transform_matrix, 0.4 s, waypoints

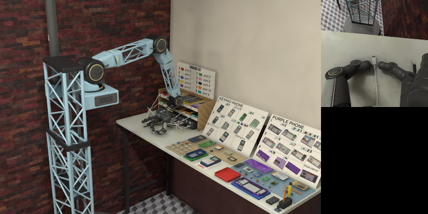R 583 114 8, -59 10 -80, 0 99 13, 17, tips 0 -21 157, 30 125 157, 0 19 160, -30 125 157. Camera -784 -1840 1063, 55 76 -34, 81 -58 1
matrix: -0.805 -0.001 -0.593 0.583 -0.077 0.992 0.103 0.114 0.588 0.128 -0.799 0.008; gripper: 0.017; thumb: 0.000 -0.021 0.157; index: 0.030 0.125 0.157; middle: 0.000 0.019 0.160; ring: -0.030 0.125 0.157

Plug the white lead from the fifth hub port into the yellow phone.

matrix: -0.801 -0.008 -0.598 0.583 -0.085 0.991 0.101 0.115 0.592 0.132 -0.795 0.005; gripper: 0.004; thumb: 0.000 -0.015 0.158; middle: 0.000 0.011 0.160; ring: -0.030 0.124 0.157
